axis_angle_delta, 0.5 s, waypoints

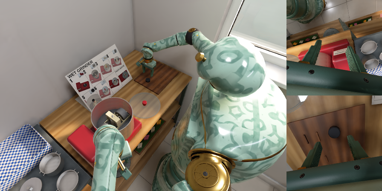R 442 -474 100, -1 0 -100, 95 -31 -1, 60. L 325 241 311, 0 1 -100, 75 66 1, 58. Base. Camera 165 385 968, 21 -58 -78, -94 -34 0

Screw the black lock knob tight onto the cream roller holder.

right position: -0.1 -0.1 -7.5
left position: 0.0 0.0 0.0
base: 0.0 0.0 0.0
